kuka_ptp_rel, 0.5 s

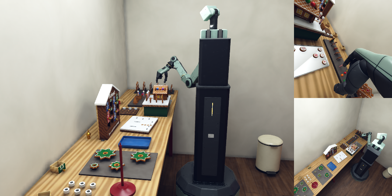R joints -38 34 96 44 -106 -65, 452 473 1034, 10 19 -98, -52 84 11, 47, tips 19 11 149, 20 101 150, 8 52 89, -13 48 80. Torso joints 665. Base. Camera -2170 210 1611, 95 15 -28, 15 -99 -2

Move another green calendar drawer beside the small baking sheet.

PTP_REL {A1 4.09, A2 6.56, A3 -20.70, A4 0.51, A5 -0.60, A6 -31.26}
GRIP(46.9)
